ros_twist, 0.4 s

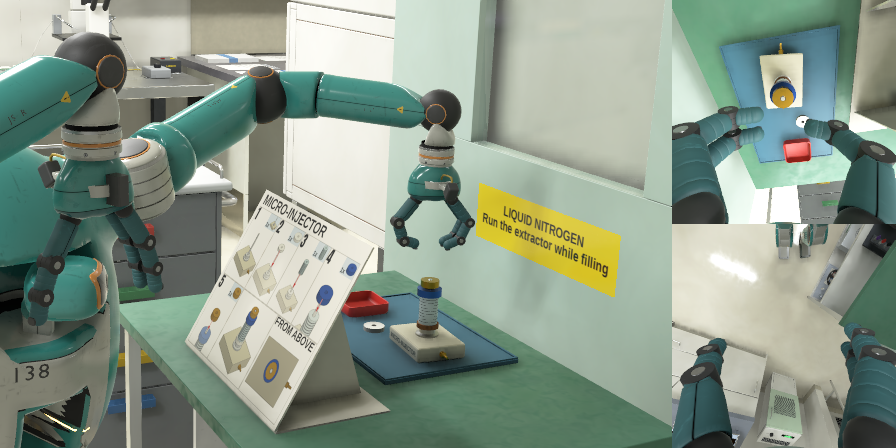R 354 -114 326, 0 0 -100, 0 100 0, 126, tips 0 -75 146, 12 74 147, -12 74 147. L 276 682 188, -1 -1 -100, -62 -78 1, 39, tips 0 29 129, 12 -28 131, -12 -28 131. Base. Camera 1189 -831 696, -57 78 -26, 80 60 3

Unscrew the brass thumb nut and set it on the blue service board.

right_twist: {linear: {x: 0.000, y: 0.000, z: 0.000}, angular: {x: 0.00, y: 0.00, z: 0.00}}
right_gripper: {position: 0.126}
right_thumb: {thumb_x: 0.000, thumb_y: 0.000, thumb_z: 0.000}
right_index: {index_x: 0.000, index_y: 0.000, index_z: 0.000}
right_middle: {middle_x: 0.000, middle_y: 0.000, middle_z: 0.000}
left_twist: {linear: {x: 0.009, y: -0.001, z: -0.038}, angular: {x: 0.00, y: 0.00, z: 0.00}}
left_gripper: {position: 0.040}
left_thumb: {thumb_x: 0.000, thumb_y: 0.000, thumb_z: 0.000}
left_index: {index_x: 0.000, index_y: 0.000, index_z: 0.000}
left_middle: {middle_x: 0.000, middle_y: 0.000, middle_z: 0.000}
cmd_vel: {linear: {x: 0.000, y: 0.000}, angular: {z: 0.000}}
